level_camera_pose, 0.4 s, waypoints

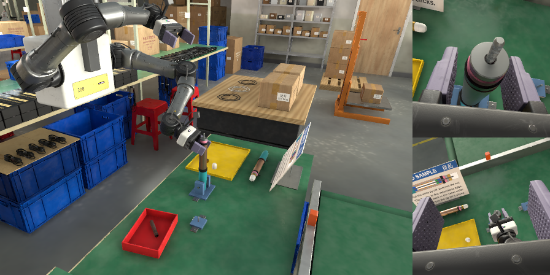R -85 135 1095, 75 42 -51, -56 0 -83, 94. L 8 538 1020, 85 42 -33, -36 0 -93, 49. Base. Camera 1496, 1 44 90, 100 -3 0
R479534524575542449444500417094 L502635505585542467464500407049 B500500500

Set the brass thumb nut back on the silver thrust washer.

L489632512583547469465500406049
